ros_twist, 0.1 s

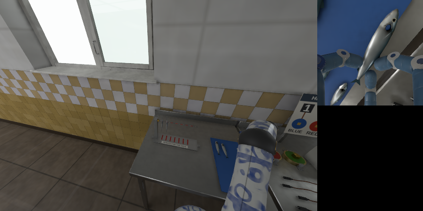R 565 -279 927, 1 0 -100, 1 -100 0, 17, tips 0 -20 132, 12 9 131, -13 8 131. Base. Camera 26 173 1579, 81 21 -54, 25 -97 0

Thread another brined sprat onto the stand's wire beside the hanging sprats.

twist: {linear: {x: 0.002, y: 0.017, z: 0.039}, angular: {x: 0.18, y: 0.00, z: 0.18}}
gripper: {position: 0.003}
thumb: {thumb_x: 0.000, thumb_y: 0.000, thumb_z: 0.000}
index: {index_x: 0.000, index_y: 0.000, index_z: 0.000}
middle: {middle_x: 0.000, middle_y: 0.000, middle_z: 0.000}
cmd_vel: {linear: {x: 0.000, y: 0.000}, angular: {z: 0.00}}
